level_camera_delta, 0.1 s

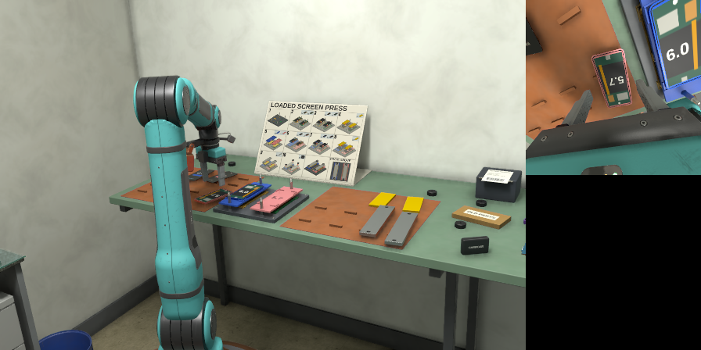R -216 613 1810, 0 100 0, 71 0 -70, 78. Base. Camera 683, -2 32 95, 100 7 0

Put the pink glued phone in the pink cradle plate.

R499503499500500500500 B500500500
